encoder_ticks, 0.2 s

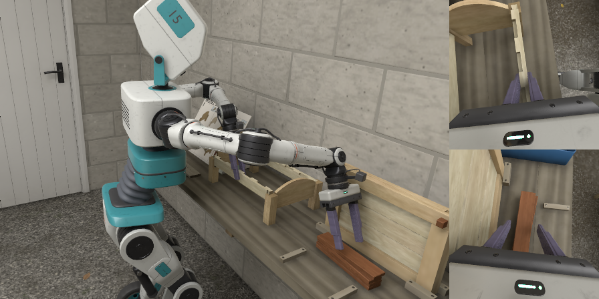R joints 106 66 -122 80 -107 78 100, 493 -596 81, 6 -44 -90, -99 -13 0, 74. L joints 93 11 -96 111 -99 62 23, 347 -120 108, 8 -40 -91, -98 -18 -1, 20. Torso joints 314. Base. Camera -247 -1327 731, 37 86 -36, 92 -38 4
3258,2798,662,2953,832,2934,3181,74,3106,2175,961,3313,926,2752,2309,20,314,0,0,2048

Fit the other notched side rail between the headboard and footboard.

3258,2798,662,2953,832,2934,3181,74,3094,2175,950,3312,910,2744,2312,0,315,0,0,2048
